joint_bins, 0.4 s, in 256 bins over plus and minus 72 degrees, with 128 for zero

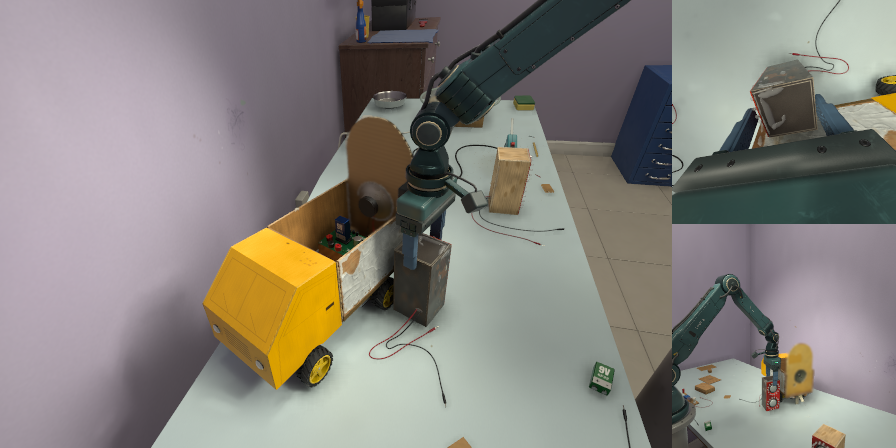R joints 51 34 106 0 40 18, 287 -351 150, 0 0 -100, 93 37 0, 78. Camera 634 40 576, -35 -74 -58, -88 47 -8

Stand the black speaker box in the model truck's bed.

128 114 119 128 150 128 157
